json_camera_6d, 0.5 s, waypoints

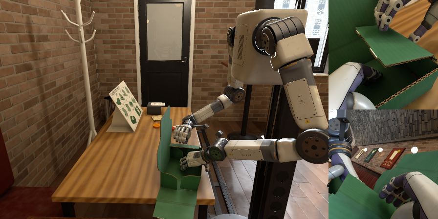R 96 175 1086, -26 81 -53, -17 -58 -80, 55, tips 16 10 124, 21 80 125, 4 80 125, -13 80 122, -28 83 109. L 149 274 1023, 10 73 67, 93 16 -32, 96, tips 16 8 123, 21 -106 124, 4 -107 125, -12 -107 122, -29 -104 102. Base. Camera 1413, 0 -95 -33
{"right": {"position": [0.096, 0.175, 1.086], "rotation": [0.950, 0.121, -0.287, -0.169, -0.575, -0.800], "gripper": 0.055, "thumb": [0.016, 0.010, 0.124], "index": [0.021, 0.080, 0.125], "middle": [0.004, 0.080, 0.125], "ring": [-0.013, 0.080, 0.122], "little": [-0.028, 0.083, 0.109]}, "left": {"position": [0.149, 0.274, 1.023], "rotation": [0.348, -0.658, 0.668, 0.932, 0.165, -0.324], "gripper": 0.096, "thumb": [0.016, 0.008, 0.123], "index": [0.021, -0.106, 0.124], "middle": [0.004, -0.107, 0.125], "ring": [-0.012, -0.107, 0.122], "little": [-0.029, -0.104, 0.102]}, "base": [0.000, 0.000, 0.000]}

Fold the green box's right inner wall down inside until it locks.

{"right": {"position": [0.093, 0.178, 1.081], "rotation": [0.951, 0.111, -0.290, -0.173, -0.586, -0.792], "gripper": 0.038, "thumb": [0.018, 0.028, 0.123], "index": [0.021, 0.080, 0.125], "middle": [0.004, 0.080, 0.125], "ring": [-0.013, 0.080, 0.122], "little": [-0.027, 0.082, 0.109]}, "left": {"position": [0.160, 0.298, 1.030], "rotation": [0.302, -0.686, 0.662, 0.925, 0.043, -0.378], "gripper": 0.096, "thumb": [0.015, 0.010, 0.123], "index": [0.021, -0.106, 0.124], "middle": [0.004, -0.107, 0.125], "ring": [-0.020, -0.079, 0.126], "little": [-0.028, -0.105, 0.102]}, "base": [0.000, 0.000, 0.000]}
